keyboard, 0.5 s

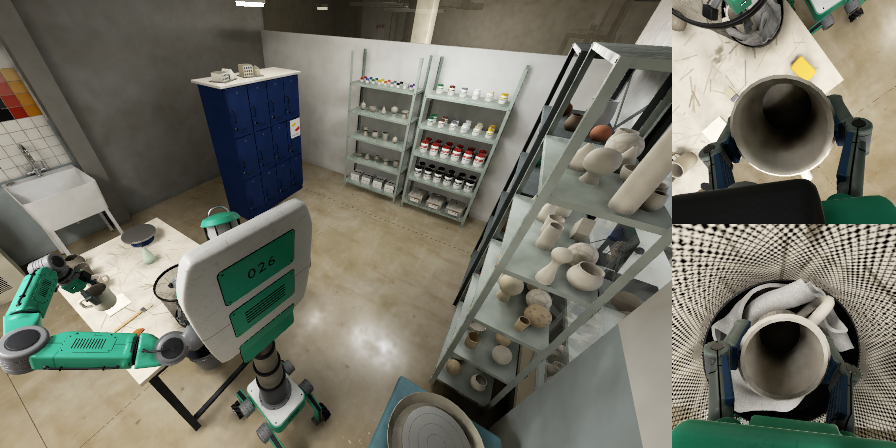R -808 1314 922, -25 95 17, 55 0 83, 65. L -969 963 702, 27 95 15, 48 0 -88, 78. Base. Camera 1397, 2 62 79, 100 -3 0

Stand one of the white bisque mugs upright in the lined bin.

R> a7 f5 s3 x10 L> x10
